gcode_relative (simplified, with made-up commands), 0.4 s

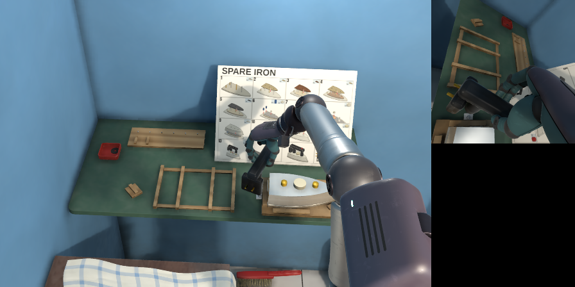R 507 -164 998, 0 0 -100, 93 36 0, 27, tips 14 24 124, 24 66 125, 6 66 125, -10 42 56, -22 42 51. Base. Camera -202 623 2014, 56 -48 -67, -66 -75 0

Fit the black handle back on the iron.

G91 G1 X-36.6 Y-31.3 Z0.9 A0.2 B0.3 C-32.0 S11.9
